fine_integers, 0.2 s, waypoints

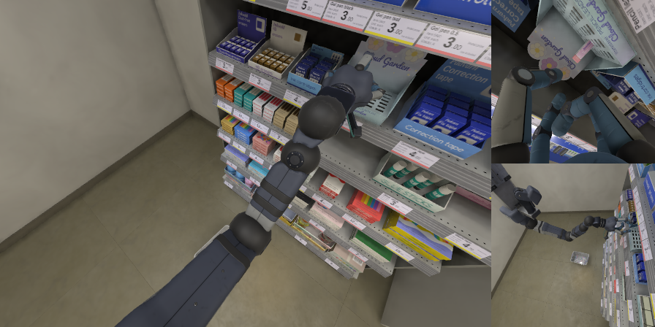R 657 304 1317, 88 42 -21, -43 90 0, 46, tips 0 -31 146, -20 0 94, 0 31 147, -27 0 146. Base. Camera 230 62 1572, 23 47 -85, 90 -44 0
65736,30438,131688,-3958,17458,3172,4619,0,-3100,14622,-2044,0,9395,-3,3119,14701,-2709,1,14648,0,0,0

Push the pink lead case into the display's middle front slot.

67206,31164,130888,-3956,17464,3166,4602,0,-3050,14605,-2031,0,9397,-3,3128,14696,-2735,1,14713,1,1,0
